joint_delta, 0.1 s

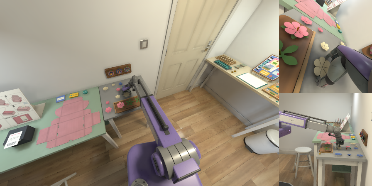R joints -8 79 179 37 -71 -83, 692 208 15, 0 0 -100, 14 99 0, 45, tips 15 4 122, 15 91 122, 6 36 87, -9 32 78, -18 32 70. Torso joints 641. Base. Camera 32 160 816, 63 -10 -77, -15 -99 0

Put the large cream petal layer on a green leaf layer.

R501498500500501498495t500504500i500498500m500500500r500500500l500499500 B500500500
